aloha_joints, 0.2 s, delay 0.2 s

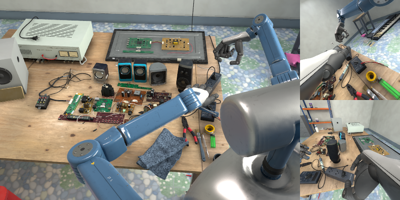R joints 46 52 3 43 78 -101 -35, 686 -722 580, -24 51 -83, 94 34 -6, 24, tips 24 35 155, 24 99 157, 9 62 105, -14 57 94, -30 56 85. L joints 70 1 -88 100 40 -59 44, 542 -362 550, 8 -13 -99, -47 87 -15, 42, tips 79 -148 105, 38 -203 137, 6 -217 145, -25 -206 138, -57 -175 121. Torso joints 10. Camera -48 410 1575, 55 -45 -70, -64 -77 -2
[1.229, 0.011, -1.540, 1.752, 0.705, -1.033, 0.770, 0.30, 0.079, -0.148, 0.105, 0.038, -0.203, 0.137, 0.006, -0.217, 0.145, -0.025, -0.206, 0.138, -0.057, -0.175, 0.121, 0.800, 0.912, 0.044, 0.743, 1.369, -1.770, -0.618, 0.18, 0.024, 0.035, 0.155, 0.024, 0.099, 0.157, 0.009, 0.062, 0.105, -0.014, 0.057, 0.094, -0.030, 0.056, 0.085, 0.010]

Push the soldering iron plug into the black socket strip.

done
